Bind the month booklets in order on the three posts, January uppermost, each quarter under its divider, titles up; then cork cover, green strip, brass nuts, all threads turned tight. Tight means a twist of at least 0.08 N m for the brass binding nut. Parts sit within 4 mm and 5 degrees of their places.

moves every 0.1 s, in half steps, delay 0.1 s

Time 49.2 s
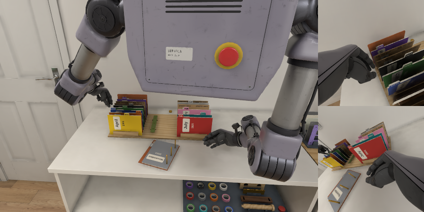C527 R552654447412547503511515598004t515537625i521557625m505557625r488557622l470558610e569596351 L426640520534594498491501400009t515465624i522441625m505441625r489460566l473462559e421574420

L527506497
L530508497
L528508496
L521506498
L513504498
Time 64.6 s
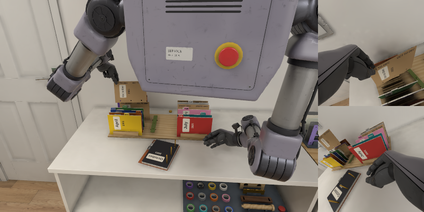C527 R552654447412547503511515598004t515537625i521557625m505557625r488557622l470558610e569596351 L439604522532594494498495400000t515457624i521446625m505448625r488459557l473461552e415568419

L517476458474480481500r500499499l500499499
L520490448474480481500
L523500442474482481500
L524506441474482481500
L527512438474482481500
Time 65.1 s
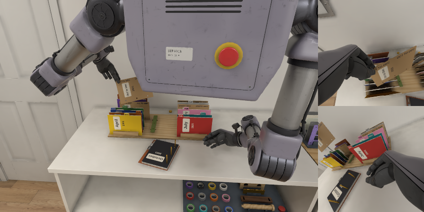C527 R552654447412547503511515598004t515537625i521557625m505557625r488557622l470558610e569596351 L445601509549585481512472405000t515457624i521446625m505448625r488458556l472460551e407562415

L527518435474482481500
L527522432472482480500
L527524432474482481500
L528528431474482481500
L528532431474482481500
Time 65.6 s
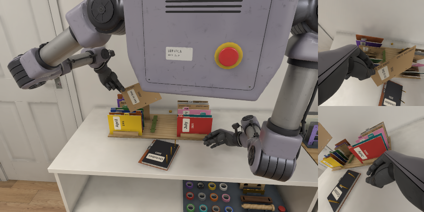C527 R552654447412547503511515598004t515537625i521557625m505557625r488557622l470558610e569596351 L453606491566569472521447418000t515457624i521446625m505448625r488458556l472460551e398553406

L528536428474482481500
L528540428474482484500
L528542428474482484500
L530544429474482481500
L528546431474482481500
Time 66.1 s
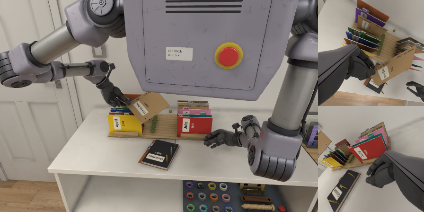C527 R552654447412547503511515598004t515537625i521557625m505557625r488557622l470558610e569596351 L462616471582549471523425438000t515457624i521446625m505448625r488458556l472460551e394548398

L528548431475482483500
L530552429475482483500
L528554431474482481500
L526556437472482483500
L524560438474482484500
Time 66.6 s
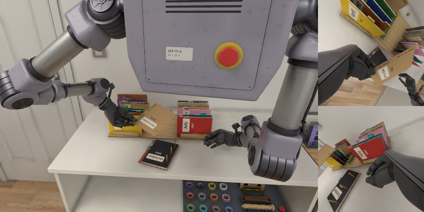C527 R552654447412547503511515598004t515537625i521557625m505557625r488557622l470558610e569596351 L470629452594527477517409462000t515457624i521446625m505448625r488458556l472460551e399558384

L525560444475482483500
L518558454477484484500
L513552465481486488500
L509546478486490492500
L507538487490494493500
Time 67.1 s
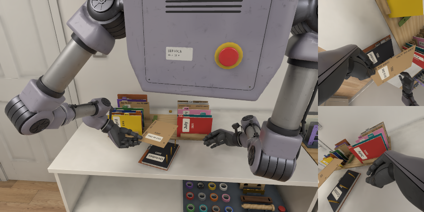C527 R552654447412547503511515598004t515537625i521557625m505557625r488557622l470558610e569596351 L476644440599510489508402484000t515457624i521446625m505448625r488458556l472460551e411571371

L501526496
L499518499497498500500
L500508500t505468482i498520490m500517490r500499500l500500499
hold
L500500500
